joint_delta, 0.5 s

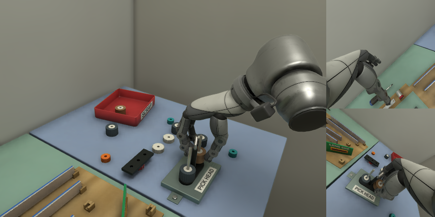R joints 3 46 -30 126 19 -68 38, 512 -286 901, 1 1 -100, 98 19 1, 25, tips 15 30 134, 25 71 135, 6 71 135, -11 66 131. L joints 42 38 -34 119 31 -100 55, 649 183 1101, 0 0 -100, -100 0 0, 104, tips 9 10 133, 25 -112 135, 6 -113 135, -11 -113 131. Torso joints 842. Base. Camera 302 77 1220, 58 -67 -48, -74 -67 5

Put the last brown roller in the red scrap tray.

R546547552587578418522485t500510497i499494498m500497499r500500500 L500500500499500500500500 B500500500
